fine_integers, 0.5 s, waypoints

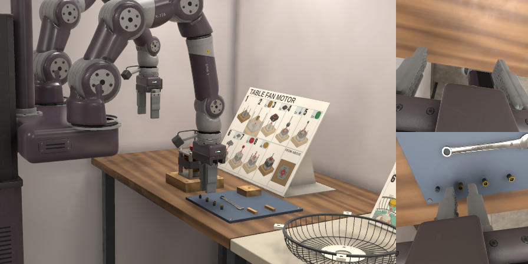R 379 -192 42, 0 0 -100, 0 -100 0, 18. L 422 290 173, 0 0 -100, 0 -100 0, 94. Base. Camera -441 -1586 493, 48 86 -18, 87 -49 2
37854,-19165,4164,31369,67,52,1804,42226,29001,17297,31399,5,61,9400,0,0,0

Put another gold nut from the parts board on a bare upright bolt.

37773,-18939,2058,31362,197,41,1804,42215,29013,17299,31401,6,59,9400,1,2,2
